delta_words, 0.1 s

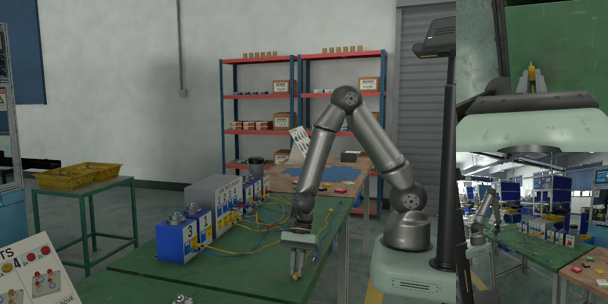R 199 571 1213, -16 91 -39, -92 0 39, 12. Base. Camera 587, 0 15 99, 100 3 0

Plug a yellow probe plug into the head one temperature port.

R left 2 up 15 away 1 cw 1 close 12 B500500500
